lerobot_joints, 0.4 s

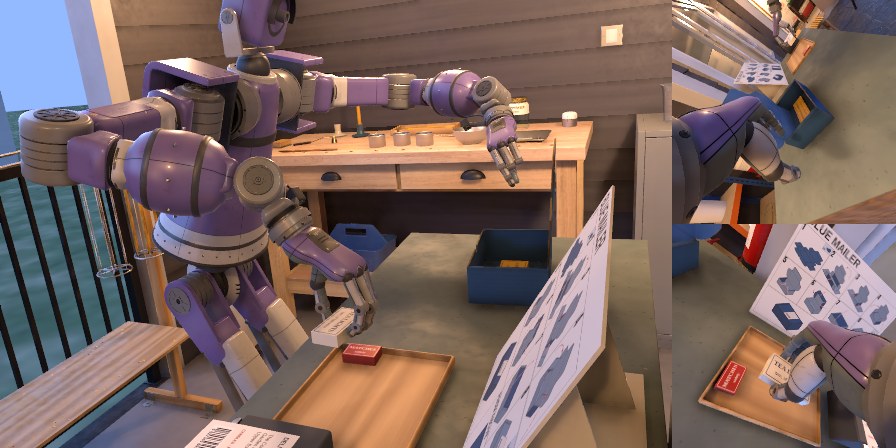R joints 91 95 -87 120 58 -44 43, 419 -409 102, 0 0 -100, 100 -8 0, 37, tips 16 19 124, 21 72 126, 4 71 125, -13 71 121. L joints 97 61 -80 90 120 -50 -79, 553 209 151, 38 -13 -92, -4 99 -15, 37, tips 15 -11 124, 15 -83 126, 7 -43 74, -10 -41 66. Torso joints 468. Base. Camera 763 -1093 468, -43 86 -28, 90 41 -11
{"right_j1.pos": 91.4, "right_j2.pos": 95.4, "right_j3.pos": -86.9, "right_j4.pos": 119.6, "right_j5.pos": 57.7, "right_j6.pos": -44.4, "right_j7.pos": 43.2, "right_grip.pos": 39, "right_thumb_x.pos": 15.5, "right_thumb_y.pos": 19.4, "right_thumb_z.pos": 124.3, "right_index_x.pos": 21.4, "right_index_y.pos": 71.6, "right_index_z.pos": 125.5, "right_middle_x.pos": 4.1, "right_middle_y.pos": 71.3, "right_middle_z.pos": 125.2, "right_ring_x.pos": -12.7, "right_ring_y.pos": 70.9, "right_ring_z.pos": 121.2, "left_j1.pos": 96.8, "left_j2.pos": 61.0, "left_j3.pos": -79.8, "left_j4.pos": 90.2, "left_j5.pos": 119.5, "left_j6.pos": -49.7, "left_j7.pos": -79.4, "left_grip.pos": 39, "left_thumb_x.pos": 15.4, "left_thumb_y.pos": -11.0, "left_thumb_z.pos": 124.2, "left_index_x.pos": 15.1, "left_index_y.pos": -82.6, "left_index_z.pos": 125.5, "left_middle_x.pos": 6.5, "left_middle_y.pos": -43.5, "left_middle_z.pos": 74.1, "left_ring_x.pos": -9.8, "left_ring_y.pos": -40.5, "left_ring_z.pos": 66.2, "t1.pos": 468.0, "forward.pos": 0.0, "left.pos": 0.0, "turn_left.pos": 0.0}

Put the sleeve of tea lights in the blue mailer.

{"right_j1.pos": 92.5, "right_j2.pos": 81.6, "right_j3.pos": -82.7, "right_j4.pos": 119.6, "right_j5.pos": 53.4, "right_j6.pos": -55.1, "right_j7.pos": 51.1, "right_grip.pos": 23, "right_thumb_x.pos": 16.2, "right_thumb_y.pos": 32.7, "right_thumb_z.pos": 122.3, "right_index_x.pos": 21.2, "right_index_y.pos": 64.8, "right_index_z.pos": 124.3, "right_middle_x.pos": 4.2, "right_middle_y.pos": 66.6, "right_middle_z.pos": 124.1, "right_ring_x.pos": -12.2, "right_ring_y.pos": 69.4, "right_ring_z.pos": 120.8, "left_j1.pos": 96.8, "left_j2.pos": 61.0, "left_j3.pos": -79.7, "left_j4.pos": 90.2, "left_j5.pos": 119.6, "left_j6.pos": -49.7, "left_j7.pos": -79.5, "left_grip.pos": 39, "left_thumb_x.pos": 15.3, "left_thumb_y.pos": -10.8, "left_thumb_z.pos": 124.2, "left_index_x.pos": 15.0, "left_index_y.pos": -82.8, "left_index_z.pos": 125.5, "left_middle_x.pos": 6.5, "left_middle_y.pos": -43.5, "left_middle_z.pos": 74.2, "left_ring_x.pos": -9.8, "left_ring_y.pos": -40.5, "left_ring_z.pos": 66.3, "t1.pos": 468.0, "forward.pos": 0.0, "left.pos": 0.0, "turn_left.pos": 0.0}
